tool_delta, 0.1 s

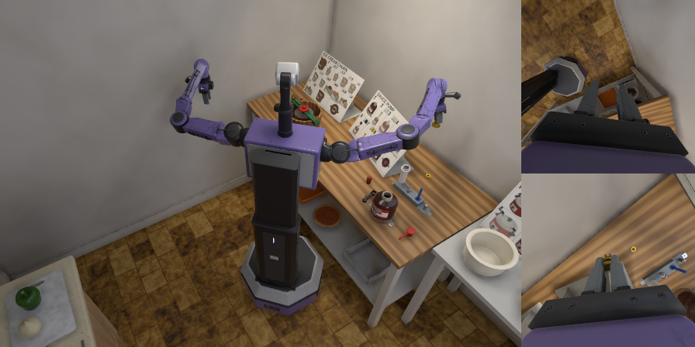R 842 1224 1494, 33 95 1, 4 0 -100, 14. L -353 1241 1758, 0 100 0, 12 0 99, 35. Base. Camera 2335, -3 73 69, 100 4 0

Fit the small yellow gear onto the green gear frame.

R461468452502499495486 L500500500500500500500 B500500500
